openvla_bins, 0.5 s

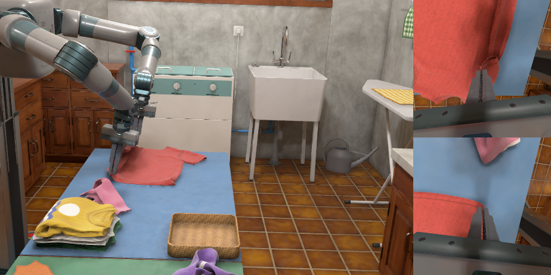R -350 123 1777, -24 93 28, -97 -25 0, 5. L -304 16 2015, -18 95 25, -95 -10 -30, 3. Base. Camera 1476, 3 -95 -30

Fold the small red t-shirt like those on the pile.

142 126 126 128 117 163 14 161 125 132 118 77 142 11 128 128 128
